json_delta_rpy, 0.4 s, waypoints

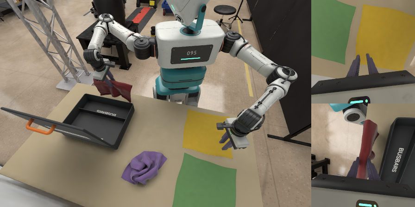R 49 -466 140, -25 10 -96, 89 -36 -27, 29. L 513 132 70, 0 0 -100, -100 2 0, 25. Base. Camera 746 -230 780, -61 4 -79, 10 99 -2

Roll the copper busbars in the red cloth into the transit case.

{"right": {"position": {"x": 6.7, "y": -1.4, "z": -4.2}, "rotation": {"roll": -0.2, "pitch": -0.7, "yaw": 0.0}, "grip": 0.16}, "left": {"position": {"x": 0.0, "y": 0.3, "z": 0.0}, "grip": 0.20}}
